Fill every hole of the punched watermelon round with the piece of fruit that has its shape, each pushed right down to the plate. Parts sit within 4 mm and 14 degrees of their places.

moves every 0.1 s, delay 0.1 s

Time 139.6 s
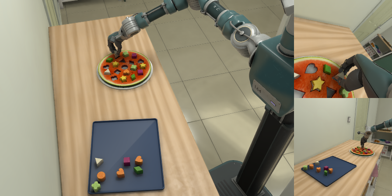C548 R460754560500600500424500565013t515533624i524561625m506561625r490543556l478542551e555668552

R501509499
R501508499
R502507499
R502505499
hold
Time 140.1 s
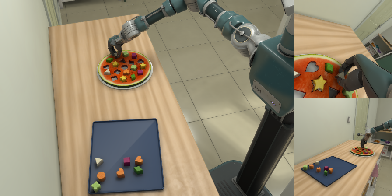C548 R460758560500600501424499566012t515533624i524560625m506561625r490543556l478542551e553670551

hold
R502504499t501505498i499497499m500498499
R502502499t500501500i500500501m500500501
R502501499t500499500i500501500m500501500
R502500499t500498500i500502500m500502500
Rt500498500i500502500m500503500
Rt500497500i500503500m500503500
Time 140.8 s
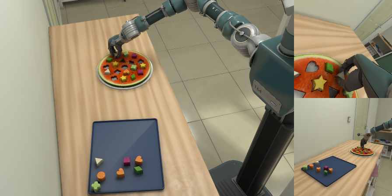C548 R460758560500600500424500565017t515531624i524562625m506562625r490543556l478542551e553669552

R502499499t500492500i500510500m500510500r500498503l501499503
R501497499t500491500i500513500m500512500r500499503
R501492499t500491500i500510500m500508500r500498507l501498506
R502485497t500496500i500502500m500502500l500499503
R502478488r500500504
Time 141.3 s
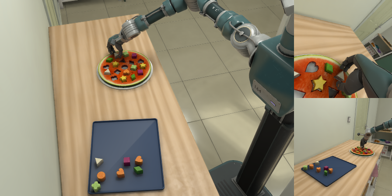C548 R460756560500600501424500566038t515521624i524575625m506574625r490541562l478540556e554668552

R502474476500498500500r500500502l500500502
R501479461500496500500r500500502
R500486450500494500500
R500494444500494500500l501500502
R500497443500494500500r500499501
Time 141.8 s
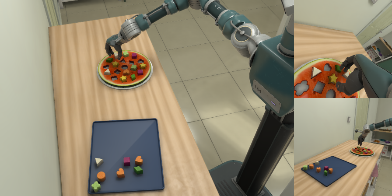C548 R460747539500600501420499560037t515521624i524573625m506573625r490541565l478540558e554668552

R500499443500493500500
R501499444500493500500l500499501
R501500444500493500500
R501500443499493500500
R500500443499493500500e478513485
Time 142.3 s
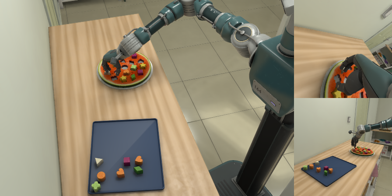C548 R460746509500600500413499549037t515521624i524573625m506573625r490540566l478539560e546675547

R500500444500493500500e477513482
R500499443500493500500e476512480
R501500444500493500500e477516478
R501499444500493500500e477516476
R502501444500493500500e477515474
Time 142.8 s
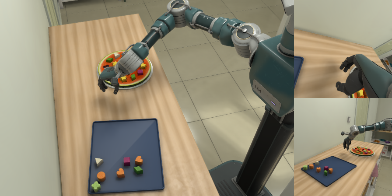C548 R460746479500600501407499538037t515521624i524573625m506573625r490540566l478539560e534682536

R500500444500494500500
R500500444500494500500
R500499443499493500500
R501500444499493500500
R501500444500493500500
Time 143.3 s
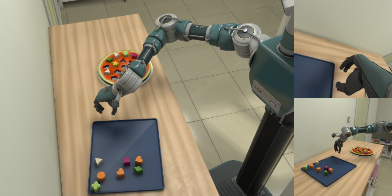C548 R459746449500600500403500526037t515521624i524573625m506573625r490540566l478539560e522690518

R501499444500493501500e482507460
R501499444500493501500e484505459
R501500444500493500500e486506457
R501501444500493500500e488506455
R500500444499494500500e491505454
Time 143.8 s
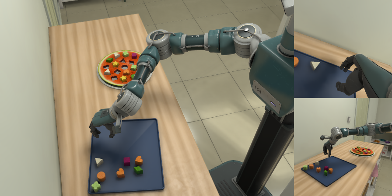C548 R459747419500600500401499513037t515521624i524573625m506573625r490540566l478539560e513694495

R500500444499494500500e494504454
R501502445500493501500e496503453
R501504450500494501500
R501506457499496501500
R501509471
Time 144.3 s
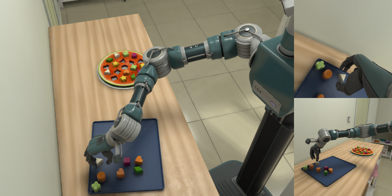C548 R459748392499600500400499503037t515521624i524573625m506573625r490540566l478539560e512695472

R501509483500499500500
R501505493
hold
hold
R503503500
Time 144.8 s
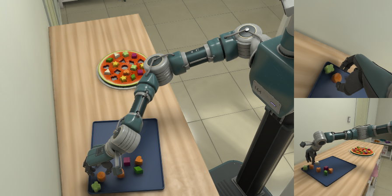C548 R459751387499600500400499502037t515521624i524573625m506573625r490540566l478539560e513696467

R503507501
R503510501
R502511500499501501500
R502511499
R501508500500500500500
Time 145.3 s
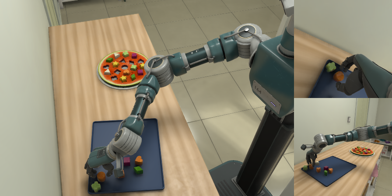C548 R460756387499600499400499503037t515521624i524573625m506573625r490540566l478539560e514699467

R501503500
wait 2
Rt500502500i500498500m500498500
Rt500505500i500495500m500496500
Rm500496500
Rt500504500i500495500m500496500
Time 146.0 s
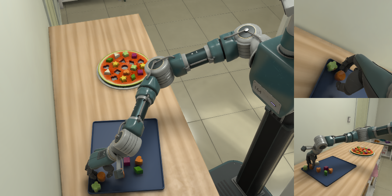C548 R460757387499600499400499503031t515523624i524570625m506570625r490540566l478539560e514700467

Rt500504500i500495500m500496500
Rt500501500i500495500m500496500
Ri499500500m501500500
Rt501506498i499499499m500499499r500500499l501500499
Rt501511498i499497499m500498499r500500497l501500497
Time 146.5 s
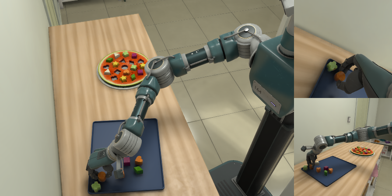C548 R460757387499600499400499503027t515524625i524566626m506567625r490540566l478539560e514700467

Rt501512497i499495498m500495498
Rt501510498r500500497
Ri499493498m500494498r500500497l501501497
hold
Ri500494499r500500497
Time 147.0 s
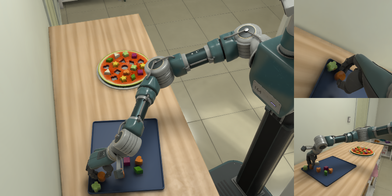C548 R460757387499600499400499503024t515527624i523566625m506567625r490540562l479539556e514700467

Rt501510498r500501497l500500498
R501493500
R502485501r500501497l500500498
R502475505e495487508
R503469513500499500500
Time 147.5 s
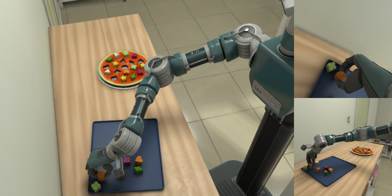C548 R460753388499600499400499503024t515527624i524565625m506566625r490541558l479540553e513697469

R504473529500496500500r500501499l500501499
R506482545500493500500
R506490554500491500500
R506494555501490500500r499501499l500501499e508492560
R506497554501490500500e512490558
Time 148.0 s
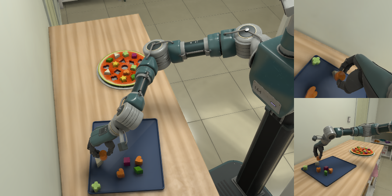C548 R461743408499600499400498492024t515527624i524565625m506566625r490541557l478541552e513692495

R506499553500490500500e516490556
R506500553500490499500e520489555
R506499554501490499500
R506499554501490500500
R506499554500490500500
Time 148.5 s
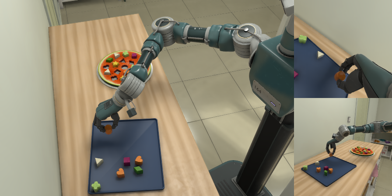C548 R463743437499600500404499474024t515527624i524565625m506566625r490542556l478542551e524686524

R506499554500489500500
R506498554500489500500
R506499554500490499500
R506499554500490499500
R506499554500490500500
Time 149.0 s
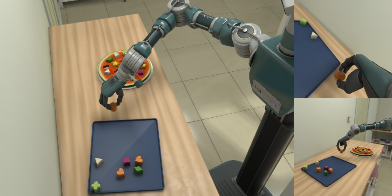C548 R466743467500600500410500456024t515527624i524565625m506566625r490542556l478542551e541677544

R506499554500490500500
R506499554500490500500
R506499554500490500500
R507499554500489500500
R507499553500489500500
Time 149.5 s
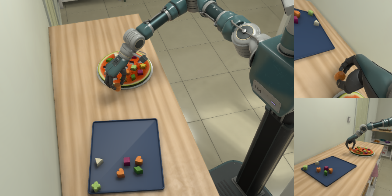C548 R468743496500600499420499441024t515527624i524565625m506566625r490542556l478542551e556667553

R506499552500489500500
R506499552500489500500
R506500553500489500500
R506503552500490500500
R506506547500492500500
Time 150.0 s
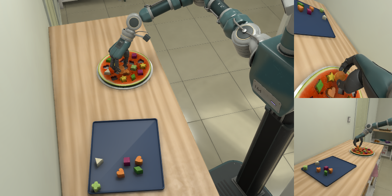C548 R470744526500600500432500426024t515527624i524565625m506566625r490542556l478542551e561665555

R505508539500494500500
R504510525501496500500
R502510513
R501506504
R502502500
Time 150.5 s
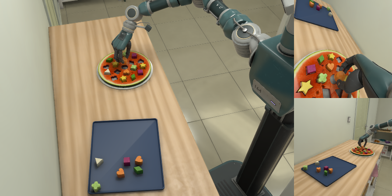C548 R471749541500600500438500421024t515527624i524565625m506566625r490542556l478542551e559667554

hold
hold
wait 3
R501498499
hold
hold
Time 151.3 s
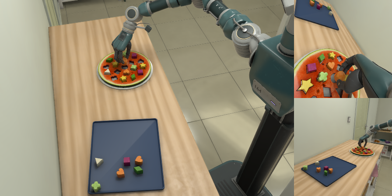C548 R472749541500600500438501421024t515527624i524565625m506566625r490542556l478542551e559667554

R501499499
hold
R501501499
R502504498
R502508498
R502510498
R501511499
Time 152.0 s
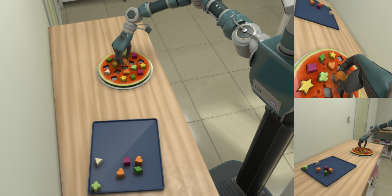C548 R472752541500600500438501421024t515527624i524565625m506566625r490542556l478542551e558667554

R501510499
R501509499
R501509499
R501509499
R501509499
